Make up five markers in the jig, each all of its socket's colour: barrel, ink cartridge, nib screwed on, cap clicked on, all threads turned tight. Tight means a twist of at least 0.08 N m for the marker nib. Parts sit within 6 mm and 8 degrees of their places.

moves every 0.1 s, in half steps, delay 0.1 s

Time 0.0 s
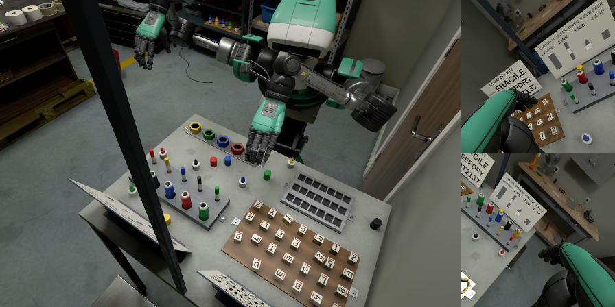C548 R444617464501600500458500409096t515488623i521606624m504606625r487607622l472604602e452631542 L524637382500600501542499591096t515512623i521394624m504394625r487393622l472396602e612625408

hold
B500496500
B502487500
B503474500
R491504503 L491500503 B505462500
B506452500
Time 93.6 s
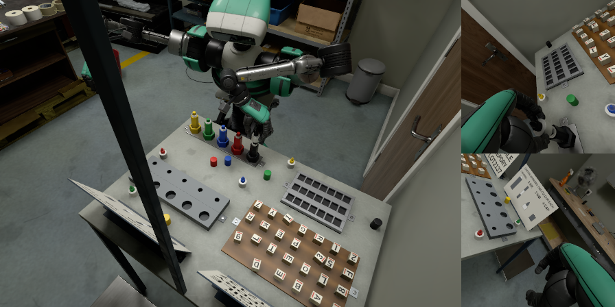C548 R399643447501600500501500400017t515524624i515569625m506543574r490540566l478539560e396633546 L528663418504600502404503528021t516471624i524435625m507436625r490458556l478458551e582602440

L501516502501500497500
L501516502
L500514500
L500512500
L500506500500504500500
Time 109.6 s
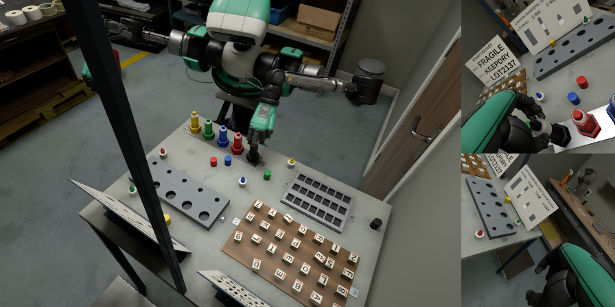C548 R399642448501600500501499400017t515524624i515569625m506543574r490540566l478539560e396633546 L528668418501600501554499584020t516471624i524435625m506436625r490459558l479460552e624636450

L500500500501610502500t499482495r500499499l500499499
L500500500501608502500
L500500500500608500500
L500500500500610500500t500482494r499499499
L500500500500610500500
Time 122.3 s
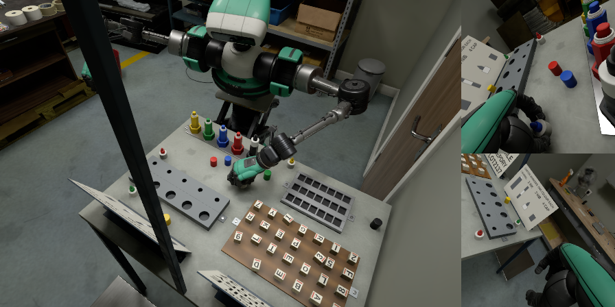C548 R399642448501600500501500400017t515524624i515569625m506543574r490540566l478539560e396633546 L518689388500600501600500499024t515474625i524436626m506434625r490460566l478461560e607632436

L501478502500492500500m500506500
L498462507500470500500t500497500i500502500m500501500
L496450512500444500500t500491498i500504499m500501499r500500499l500500499
L490444525500428500500t500489498i500504499m500502498r500500497l501500497
L486446537500422500500t500490498i499504499m500504498e521484522
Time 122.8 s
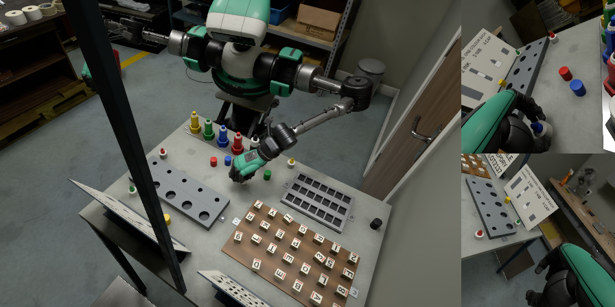C548 R399642447501600500501500400017t515524624i515569625m506543574r490540566l478539560e396633546 L517681390500600501596499527022t515474624i524437625m506436626r490460565l478461559e611628440

L483450547500418500500t501490498i499505499m500506498r500500497l501499497e508492510
L478454552500416500500t501489497i499506498r500500497e490488497
L477456559500412500500t501488497i499507498m500507497r500500497l500500498e469464490
L472458570500406500500i499506498r500500497l500500498e443442482
L468458577500400500500r500500497l500500498e413430476
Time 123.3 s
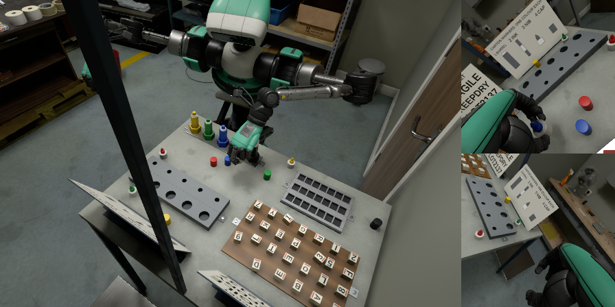C548 R399642447501600500501500400017t515524624i515569625m506543574r490540566l478539560e396633546 L512668403500600501550499586021t515473624i524437625m506437625r490460560l479460555e607621440

L467464584500398500500m500506498l500499498e387420481
L467472584502398499500e370416494
L468478582502398499500r499499498l500499498e364418511
L469484579502398499500e366428525
L473494573504400499500e375452526
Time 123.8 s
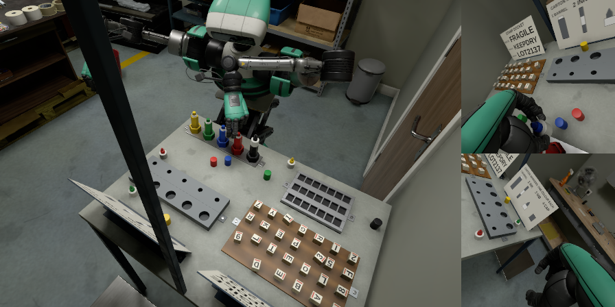C548 R399643447501600500501500400017t515524624i515569625m506543574r490540566l478539560e396633546 L503660425499600499462500593021t516473624i524437625m506437625r490460557l478459552e575601440

L476500562504404499500r500498499e394470525
L485510541504420499500e422474530
L491512522502440499500e449482525
L497508510502466499500e474492511
hold
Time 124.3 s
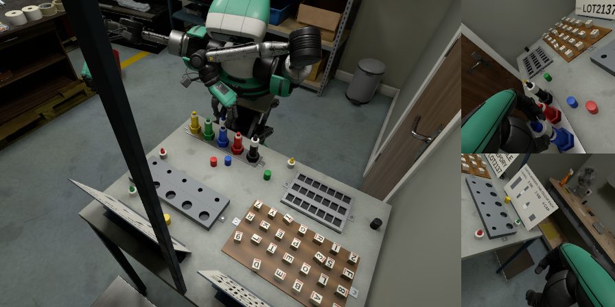C548 R399642448501600500501500400017t515524624i515569625m506543574r490540566l478539560e396633546 L499661436500600499411500546021t516473624i524437625m506437625r490458556l478459551e558595446

Lt500489497i499505498m500505498r500499500
Lt500491498i499504499m500504498
hold
L501502502497500499500
L503508501496500499500
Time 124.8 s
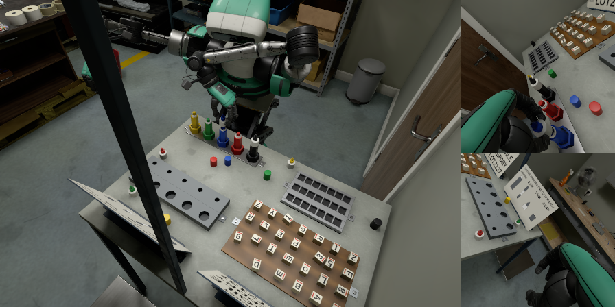C548 R399642448501600500501500400017t515524624i515569625m506543574r490540566l478539560e396633546 L499661436500600500410500544021t515473624i523437625m507436625r490457556l478459551e557595446

L503512501
L502514499497500499500
L502516499
L500516500
L500514500
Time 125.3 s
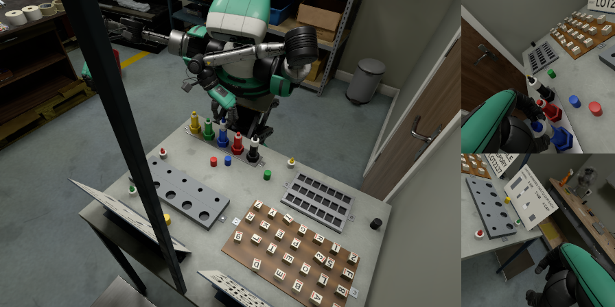C548 R399642448501600500501500400017t515524624i515569625m506543574r490540566l478539560e396633546 L500665436501600497410502544021t515473624i523437625m507436625r490457556l478459551e556596446

L500510500
L501506502501504502500
L501502502501514502500
L500502500500542500500t500489498i500505499
L500502500500570500500t500488497i499506498m499505498
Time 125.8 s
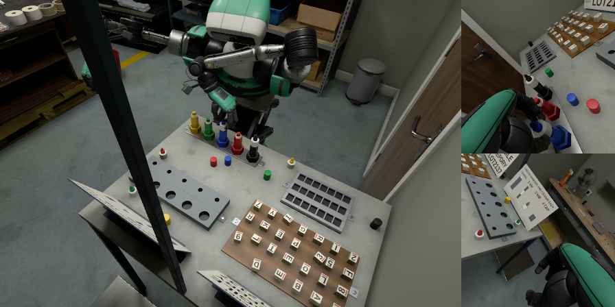C548 R399642448501600499501499400017t515524624i515569625m506543574r490540566l478539560e396633546 L499667436500600497414502551021t516473624i523437625m507436625r490457556l478459551e558596445

L500502500500592500500e562500495
L502502499500606500500t500488497m500506498
L500502500500612500500e595540470
L500502500500610500500m500505499
L500502500500610500500e610582463
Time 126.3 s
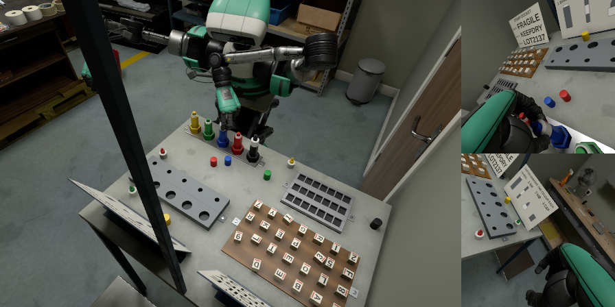C548 R399642448501600499501499400017t515524624i515569625m506543574r490540566l478539560e396633546 L499667436498600499484501599021t516473624i523437625m506436625r490457556l478459551e580602440

L501502502500612500500
L500502500498610501500
L501502502499610503500
L501502502501608502500e576570511
L502502499501606502500
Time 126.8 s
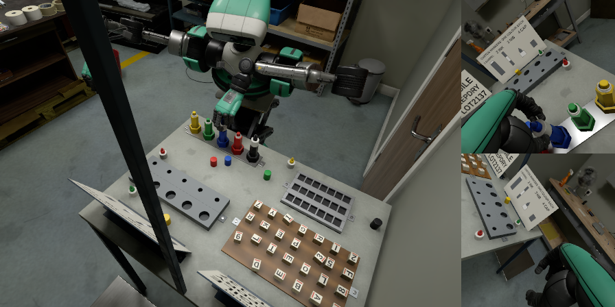C548 R399642448501600499501499400017t515524624i515569625m506543574r490540566l478539560e396633546 L499667436498600501574501567021t516472624i523437625m506436625r490457556l478459551e605623437

L500502500501606502500
L500504500501606502500
L500502500501608502500
L500502500500610500500e458520466
L500502500500610500500
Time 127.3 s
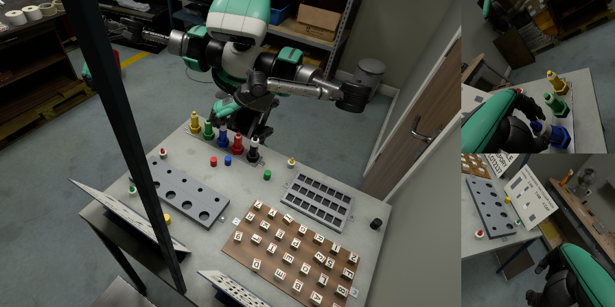C548 R399642448501600500501500400017t515524624i515569625m506543574r490540566l478539560e396633546 L499667436499600503597501478021t516472624i523437625m506436625r490457556l478459551e603633433

L501502502503610501500e424510461
L501502502503612501500
L501502502500612500500e403506467
L501502502500612500500
L501502502502612499500e398494483
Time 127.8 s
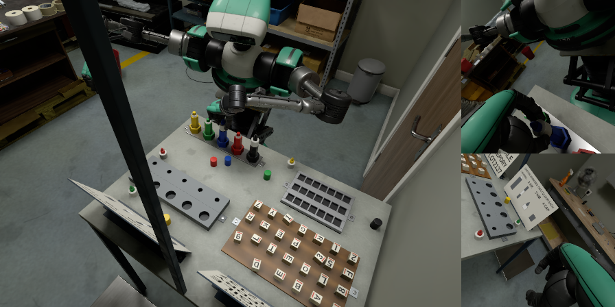C548 R399643447501600500501500400017t515524624i515569625m506543574r490540566l478539560e396633546 L499667436502600503534502406021t516473624i523437625m506437625r490457556l478459551e581635424

L501502502501610497500e402486493
L501502502499610498500e409480501
L501502502499602498500e429446515
Re500500500 L500502500499586498500t499488496e448406533
L502502499499554498500e470424530
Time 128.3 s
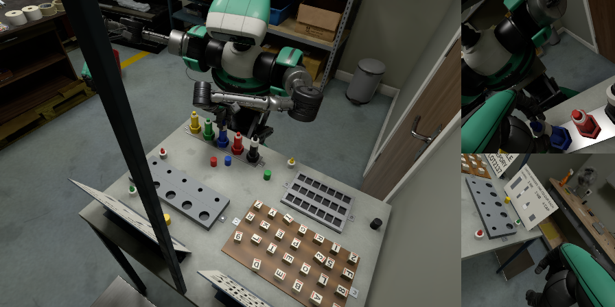C548 R399643447501600500501500400017t515524624i515569625m506543574r490540566l478539560e396633546 L499667436503600501443502418021t516473624i523437625m506437625r490457556l478459551e561623427

L502502499500522500500
L502502499
hold
hold
hold
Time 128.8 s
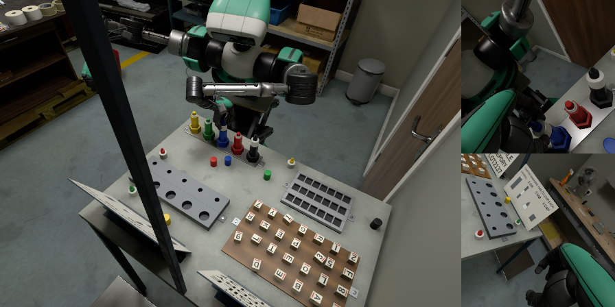C548 R399642447501600500501500400017t515524624i515569625m506543574r490540566l478539560e396633546 L500667436503600500431502428021t515473624i523437625m506437625r490457556l478459551e559619428

L500502500500498500500t499493499i500503499m500503499
L500502500500496500500t500499500i500501500m500501500
L500502500500492500500t500501500i500499500m500499500
L500502500500486500500t500501500i500498500m500498500
L500500500500462500500t500501500i500497500m500497500e523496500
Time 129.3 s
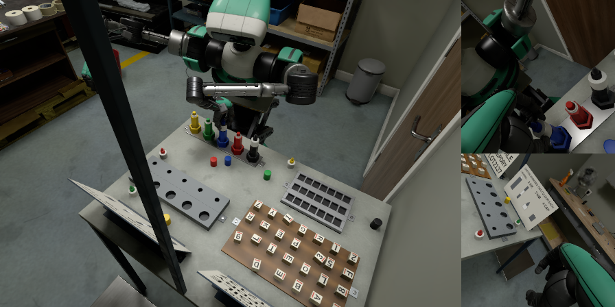C548 R399642448501600500501500400017t515524624i515569625m506543574r490540566l478539560e396633546 L499667436503600500435502424024t515475624i524436625m506435625r490457556l478459551e560620428

L500498500501434502500t500502500i500497500m500497500
L502498499499410503500t500505500i500494500m500493500r500501502l500501502e566496500
L502498499499398503500i500494500r500500504l500502505
L500496500499392503500t500502500r500501503l500501504e596518502
L500498500499390503500r500502506e601532504
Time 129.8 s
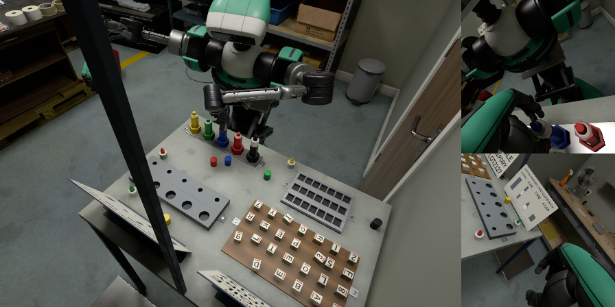C548 R399642448501600499501499400017t515524624i515569625m506543574r490540566l478539560e396633546 L499667436502600501509501400036t515479624i524429625m506428625r490458559l478460555e577620428

L500498500499390503500l500500502
L500498500499392503500r500500503
L501496502497392503500r500500502e591494540
L501498502497392503500r500500502l501500502e581482547
L501498502499392503500
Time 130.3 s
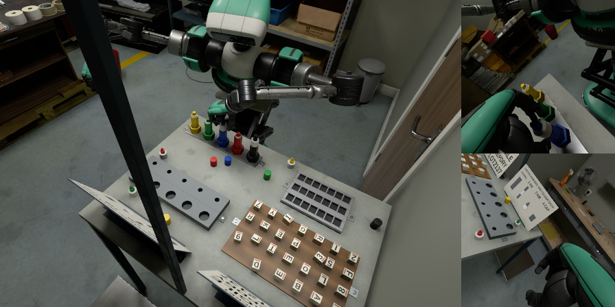C548 R399642448501600499501499400017t515524624i515569625m506543574r490540566l478539560e396633546 L499667436501600500588499453036t515479624i524428625m506428625r490459565l478460557e601621436

L500498500499396503500e547468547
L498498501498402501500l500500501
L499498503500406500500e508472523
L501500502500406500500e490490502
L500500500500404500500e473494484
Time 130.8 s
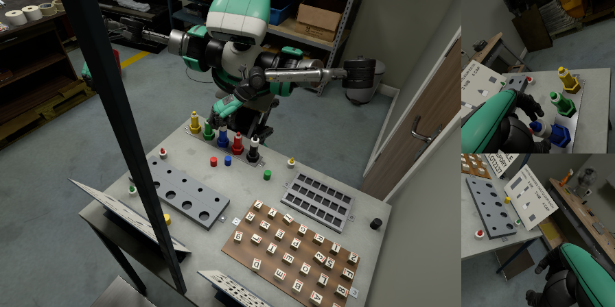C548 R399642448501600500501500400017t515524624i515569625m506543574r490540566l478539560e396633546 L499667436501600501592499540036t515479624i524428625m506428625r490459566l478460559e607615443

L499498498498400501500e447490472
L497498499498396501500e423476470
L498498501500392500500e401466474
L498498501499390498500
L500500500499390498500
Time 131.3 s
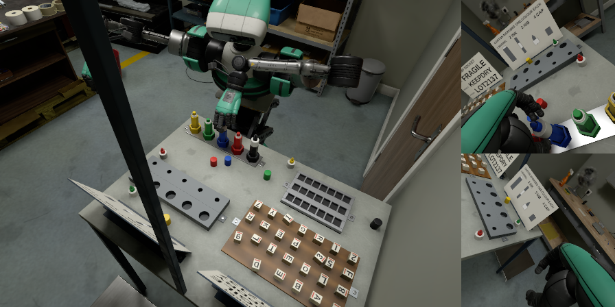C548 R399642448501600500501500400017t515524624i515569625m506543574r490540566l478539560e396633546 L499667436499600501521499598036t515479624i524428625m506428625r490459566l478460559e587608437

L501500502499390498500e390452512
L501500502501390497500e396454525
L501498502501390497500
L501498502501396497500e423484515
L501500502501406497500e438480522
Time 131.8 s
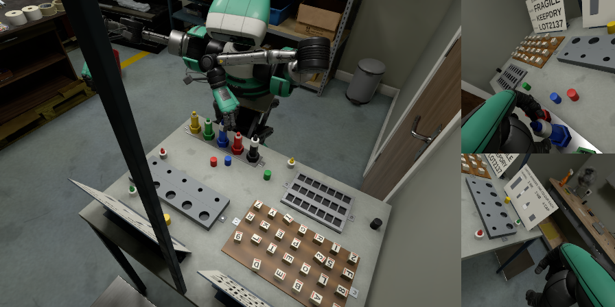C548 R399642448501600500501500400017t515524624i515569625m506543574r490540566l478539560e396633546 L499667436500600501430499571036t515479624i524428625m506428625r490459566l478460559e562599441

L500500500499426498500e456480526
L500498500500462500500
L500500500500490500500
hold
L503500501500500500500
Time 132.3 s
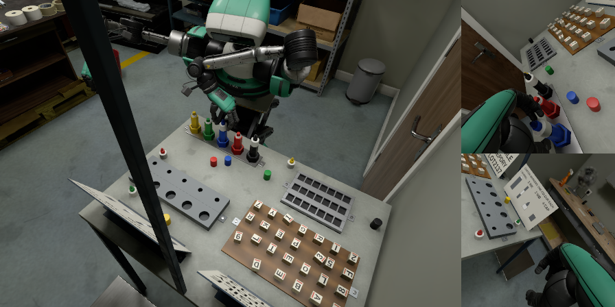C548 R399642447501600500501500400017t515524624i515569625m506543574r490540566l478539560e396633546 L499667436500600500410500544036t515479624i524428625m506428625r490459566l478460559e556597445

hold
hold
L500500500500504500500t500496500i500504500m501504500
L500500500500506500500t500491500m501505500
L500498500500506500500t500496500i500504500m500505500
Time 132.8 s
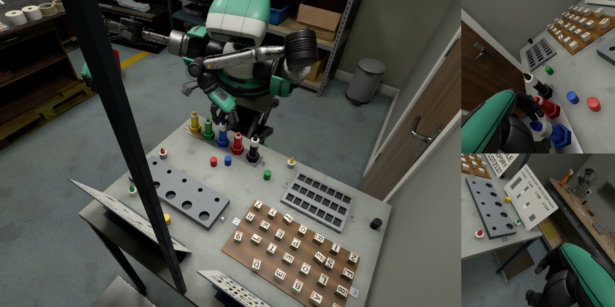C548 R399642447501600500501500400017t515524624i515569625m506543574r490540566l478539560e396633546 L499667436500600501411500546029t515475624i524431625m507431625r490459566l478460559e557597445

L500498500500504500500t500497500i500504500m500505500
L500500500500506500500t500497500i500504500m500505500
L500500500500512500500t500500501i500504500
L500500500500538500500t501494499i500502500m500502499
L500500500500566500500t501486496i499504498m499505497r500500497l500500498e537496497
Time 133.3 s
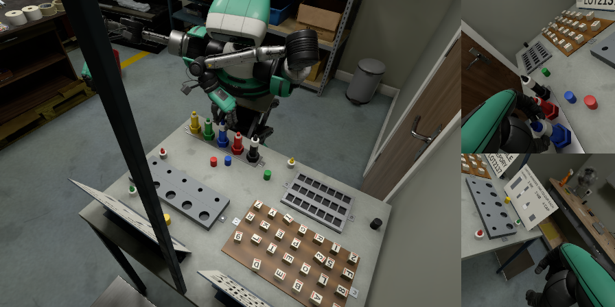C548 R399643448501600500501500400017t515524624i515569625m506543574r490540566l478539560e396633546 L499667436500600501419500558024t515474625i524435625m507436626r490459566l478460559e559597444

L501500502500590500500t502479493i499507497m499507496l501500497
L501500502501602502500t501482494i499508497r500500497e577508489
L501500502501606502500t500482495i499510498m500510497r500500497l501499498e591532476
L500500500500608500500t500483495l500500498
L502500499500608500500r500500497l500500498
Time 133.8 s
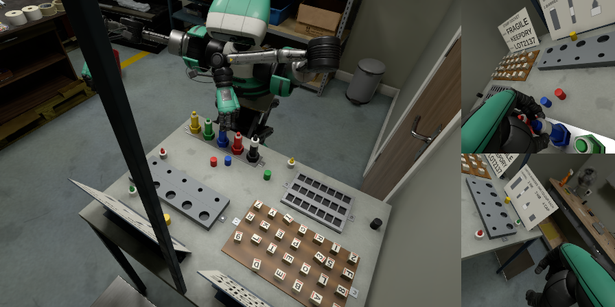C548 R399643448501600500501500400017t515524624i515569625m506543574r490540566l478539560e396633546 L499667436500600501496499600020t516471624i524435625m506436625r490459561l479460555e579602440

L503500501500608500500t500482494m500509497r500500497l500500498
L501500502500608500500
L501500502500608500500r500499497l500499498e591576499
L502500499501606502500
L500500500501604502500
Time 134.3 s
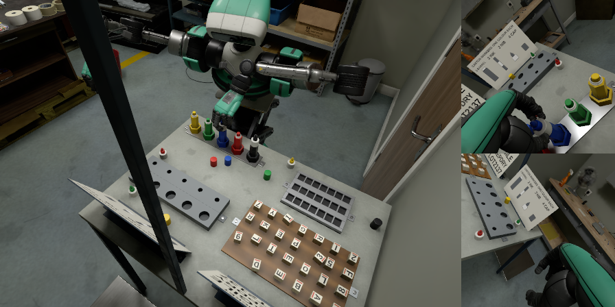C548 R399642448501600499501499400017t515524624i515569625m506543574r490540566l478539560e396633546 L499667436501600500581499559020t516471624i524435625m506436625r491459557l479459552e604621438

L500500500500602500500r499499499l500499499e527546499
L500500500502604499500
L500500500502606499500
L500500500500608500500
L500500500500608500500e445516465
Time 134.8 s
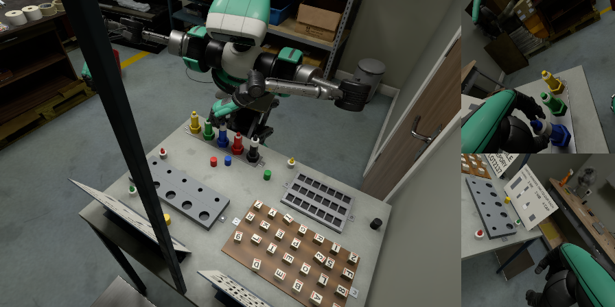C548 R399642448501600500501500400017t515524624i515569625m506543574r490540566l478539560e396633546 L499667436501600500595499468020t516471624i524435625m506436625r490458556l478458551e603631434

L500500500500610500500
L500500500500610500500e417506464
L500502500500610500500
L500500500500608500500e406502474
L500500500500608500500e407496483
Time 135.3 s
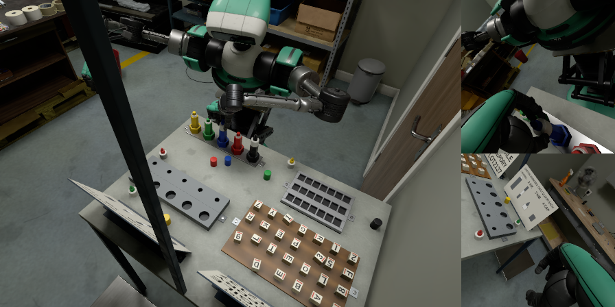C548 R399643447501600500501500400017t515524624i515569625m506543574r490540566l478539560e396633546 L499667436500600501525501403020t516471624i524435625m506436625r490458556l478458551e582633425

L500500500499608498500t499482495i498510497r500499499e407490491
L500500500497608499500e412488498
L501500502497600499500e426468507
Re499502498 L501500502497588499500e445430524
L500500500497556499500e466430525
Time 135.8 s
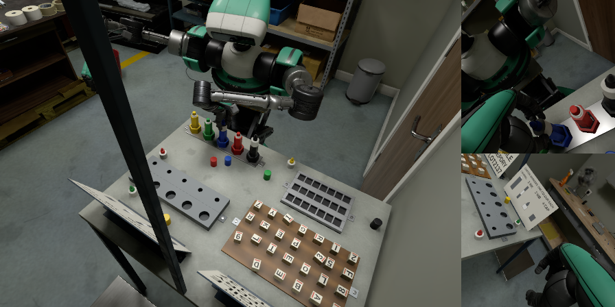C548 R399643447501600500501500400017t515524624i515569625m506543574r490540566l478539560e396633546 L499667436500600502438501421020t515471624i524436625m506436625r490457556l478458551e562626426

L502500499497524499500
hold
hold
L499500498498496501500t500484495i499508498m500507497
L500500500498494501500t500493498i499503499m500503499
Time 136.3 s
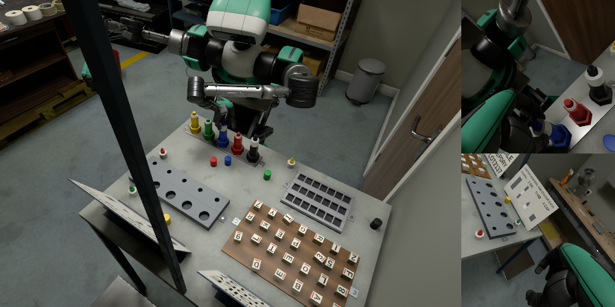C548 R399643447501600500501500400017t515524624i515569625m506543574r490540566l478539560e396633546 L499668436500600501431500428020t514471624i524436625m506436625r490457556l478458551e560622427

L501500502500494500500t500501500i500499500m500499500
L501500502500488500500i500499500
L500500500500462500500t500501500i500498500m500498500
L502500499500432500500t500502500i500498500m500498500e542496500
L502500499500410500500t501504500i500496500m500495500r500500501
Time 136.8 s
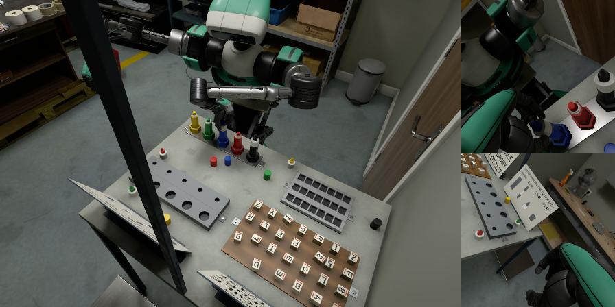C548 R399643448501600499501499400017t515524624i515569625m506543574r490540566l478539560e396633546 L499668436500600500454500411026t514474624i524433625m506433625r490457556l478458551e565622427

L502498499500398500500t501506500i500494500m500494500r500501502l500500503e576496505
L500496500501392502500t500504500i500496500r500502506l501502505
L501496502501390502500t500502500r500501504l500501503
L501498502501390502500r500501506l501502504
L501498502500392500500r500501505
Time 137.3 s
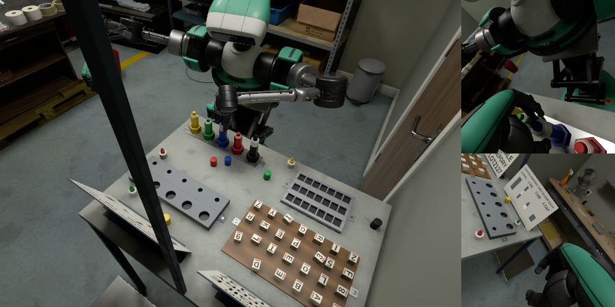C548 R399642448501600500501499400017t515524624i515569625m506543574r490540566l478539560e396633546 L499668436501600500547500412036t515479624i524428625m506427625r490459562l478460556e588622430

L500498500498392501500l501501503
L500498500499392503500r500500502l500500502e580486546
L501498502499392503500
L501496502501396502500
L501498502501402502500
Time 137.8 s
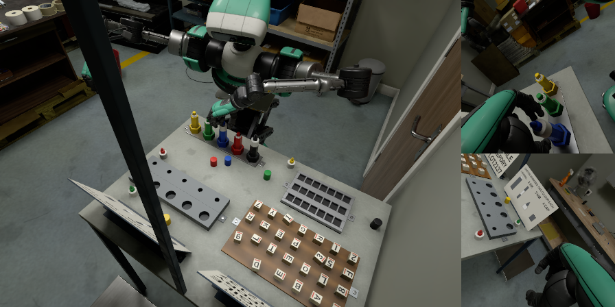C548 R399642448501600500501500400017t515524624i515569625m506543574r490540566l478539560e396633546 L499668436501600501599499489036t515479624i524428625m506427626r490460566l478461559e606618441

L501498502498406501500e511470526
L499500503497406499500e491480505
L498500501500404500500e470488487
L499500498500400500500e449492471
L499498498500396500500e423486464
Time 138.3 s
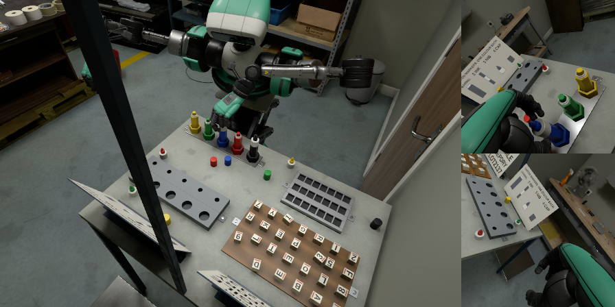C548 R399642448501600500501500400017t515524624i515569625m506543574r490540566l478539560e395633546 L499668436500600501572499569036t515479624i524428625m506427626r490460566l478461559e602614441

L498498501500392500500
L498498501499390498500
L499498503499390498500
L501500502499390498500
L500500500499390498500e397458520
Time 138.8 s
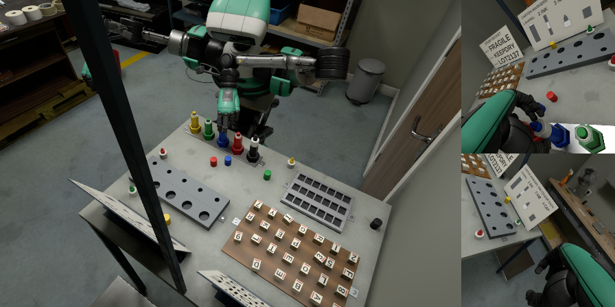C548 R399642448501600500501500400017t515524624i515569625m506543574r490540566l478539560e396633546 L499667436499600501482499598036t515479624i524428625m506427626r490460566l478461559e576603438

L500500500501390497500e405464526
L501498502501394497500
L501498502501406497500e438490516
L501500502499428498500e456482524
L500500500500462500500
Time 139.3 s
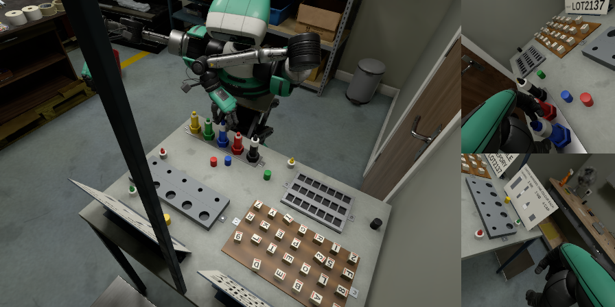C548 R399643447501600500501500400017t515524624i515569625m506543574r490540566l478539560e396633546 L499667436500600500413500549036t515479624i524428625m506427626r490460566l478461559e557597444

hold
hold
L502500499500500500500
hold
L501498502
L501498502500502500500t500495500i500505500m500505500
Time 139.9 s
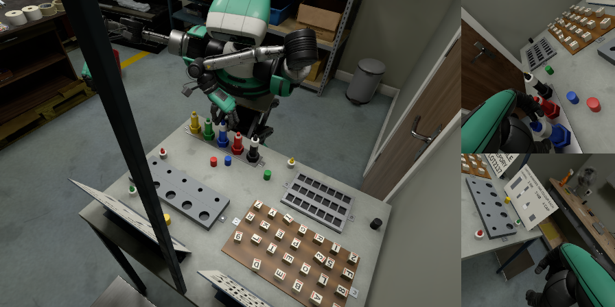C548 R399643447501600500501500400017t515524624i515569625m506543574r490540566l478539560e396633546 L499667436500600500410500544036t515479624i524428625m506427626r490460566l478461559e556596445

L500498500500504500500
L500500500500506500500t500495500i500505500m500505500
Lt500496500i500505500m500505500
L500500500500504500500t500496500m500505500
L500498500500506500500t500498499i499501499m500501499
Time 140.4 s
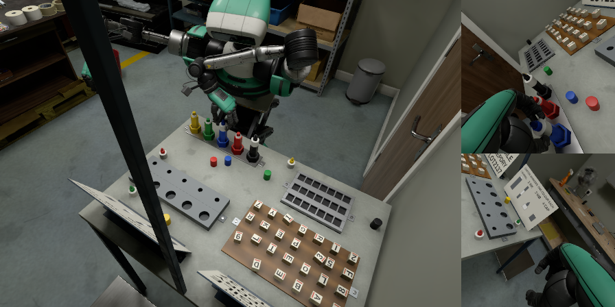C548 R399642448501600500501500400017t515524624i515569625m506543574r490540566l478539560e396633546 L499667436500600501412500547024t515474625i524435626m506434626r490460566l478461559e557596445

L500498500500520500500t501490497i499504499m500503498r500500498l501500499
L500500500500548500500t502482495i499507498m500507497r500500497l501500497e527494503
L503500501500574500500t502481494i499509497m500509496
L503500501500594500500i499510497m500510496r500500497l501500497
L501500502500604500500r500500497
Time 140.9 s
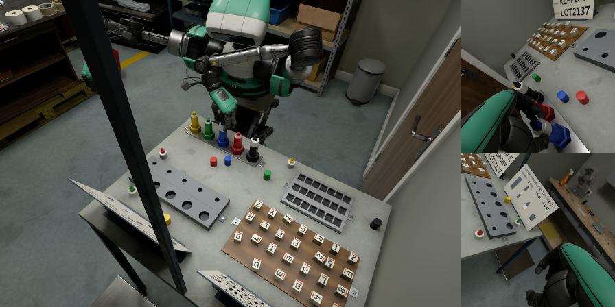C548 R399643448501600500501500400017t515524624i515569625m506543574r490540566l478539560e395633546 L499668436500600501438500578021t516471624i524435625m506435625r490460563l479461556e566596444

L501500502500608500500t501482495m500509497l500500498e593540469
L500498500501608502500r500500497l500500498
L500500500501608502500
L501500502500608500500r500499497l500499498e607566491
L501500502500608500500
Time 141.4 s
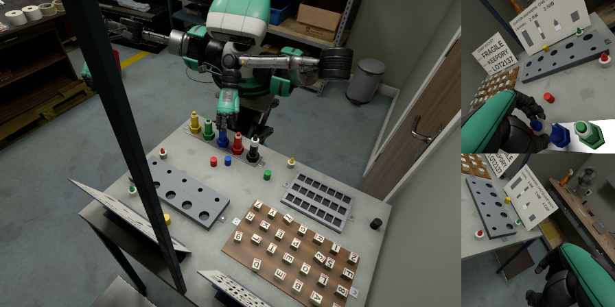C548 R399642447501600500501500400017t515524624i515569625m506543574r490540566l478539560e396633546 L499668436500600501531499595021t515471624i524436625m506435625r490460559l479460553e592610438

L500500500500606500500
L502500499500604500500r499499499l500499499e567568503
L502500499500604500500
L500500500501604502500
L500500500503604501500r500499499l500499499
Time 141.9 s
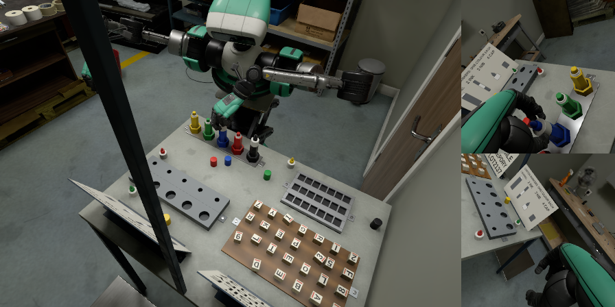C548 R399642448501600499501499400017t515524624i515569625m506543574r490540566l478539560e396633546 L499668436501600500596499529021t515471624i525436625m506435625r490459557l478459552e607627437

L500500500502606499500e477524477
L500500500500608500500
L500500500500610500500
L500500500500610500500e424510461
L498500501500610500500
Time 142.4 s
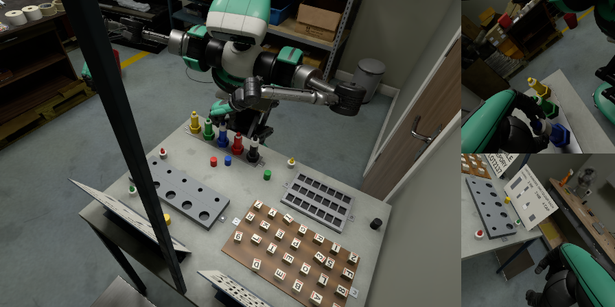C548 R399642448501600500501500400017t515524624i515569625m506543574r490540566l478539560e396633546 L499668436501600500578499437021t515471624i525436625m506435625r490458556l478458551e595632429

L498500501500608500500e408506469
L500498500500608500500
L501498502500610500500e404490486
L501500502499610498500e404482494
L500500500497606499500
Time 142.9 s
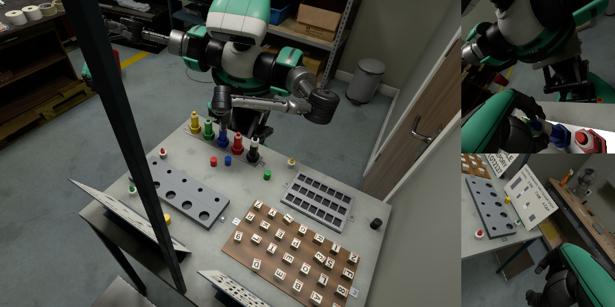C548 R399643447501600500501500400017t515524624i515569625m506543574r490540566l478539560e396633546 L499668436500600501490501401021t515471624i525436625m506435625r490458556l478458551e571632424

L500500500497596499500e436464510
Re500500500 L500500500497580499500e452426526
L503498501497546499500e474438522
hold
hold
